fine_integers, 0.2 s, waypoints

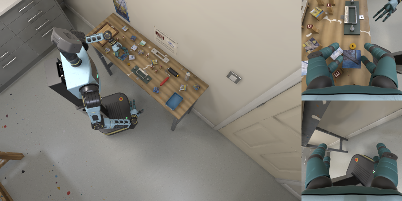R 300 -174 692, 33 77 -54, 36 -63 -69, 112, tips 19 -66 131, 19 66 131, -19 66 131, -19 -66 131. L 336 229 905, 33 -62 -71, -88 -47 1, 57, tips 19 36 131, 19 -37 131, -19 -29 132, -19 30 132. Base. Camera 344 -712 2324, 6 32 -95, 95 -32 -5
30035,-17440,69177,-21857,-2326,-5907,11170,1859,-6591,13113,1857,6579,13118,-1857,6580,13117,-1857,-6578,13118,33620,22931,90465,22191,-13263,9140,5694,1858,3639,13102,1857,-3675,13134,-1857,-2923,13178,-1857,2993,13185,0,0,0

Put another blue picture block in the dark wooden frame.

30050,-17438,69172,-21847,-2316,-5894,11170,1859,-6583,13116,1857,6567,13122,-1857,6567,13122,-1857,-6567,13122,33637,22936,90462,22192,-13260,9135,5743,1858,3668,13102,1857,-3733,13135,-1857,-1494,12893,-1857,1618,12897,-3055,5653,-11
